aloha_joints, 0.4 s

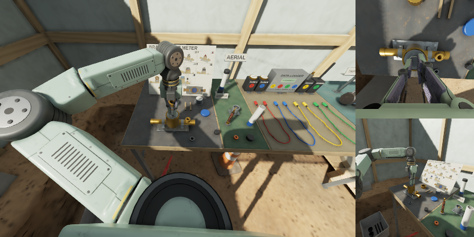R joints -70 108 76 118 68 93 -55, 626 47 119, 0 0 -100, 6 -100 0, 12. Torso joints 618. Camera 233 3 521, 65 3 -76, 4 -100 0
[-1.215, 1.889, 1.332, 2.063, 1.181, 1.622, -0.956, 0.10, 0.618]

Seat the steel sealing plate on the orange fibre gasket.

[-1.213, 1.871, 1.367, 2.079, 1.212, 1.597, -0.962, 0.10, 0.617]
